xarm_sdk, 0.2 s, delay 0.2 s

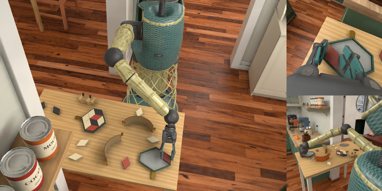R 987 34 931, 67 -6 -74, -9 -100 -1, 49. Camera 1868 -182 2456, -66 4 -75, 0 100 5
arm.set_servo_cartesian([987.1, 34.3, 931.1, -179.6, -42.0, -5.7])
arm.set_gripper_position(371)

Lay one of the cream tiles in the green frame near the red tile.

arm.set_servo_cartesian([987.0, 34.4, 936.3, -179.5, -42.0, -5.7])
arm.set_gripper_position(395)
